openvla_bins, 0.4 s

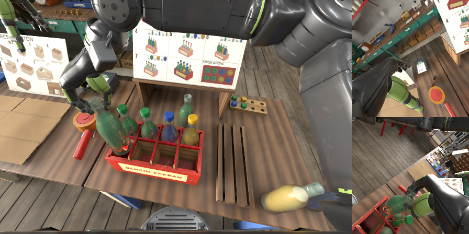R -182 -25 351, -1 62 78, -99 9 -9, 18, tips 15 30 124, 24 63 125, 7 64 126, -10 43 56, -22 42 51. L -385 -218 406, 0 62 78, 1 78 -62, 96, tips 15 12 123, 21 -106 124, 4 -106 125, -13 -107 122, -28 -104 102. Base. Head 0 52. Camera 601, 0 -62 -79

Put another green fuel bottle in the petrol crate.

128 133 134 128 128 128 9 128 128 128 128 128 128 128 128 128 128 128 128 128 128 128 128 128 128 128 128 128 255 128 128 128 128 128 128 128 128 128 128 128 128 128 128 128 128 128 128 128 128
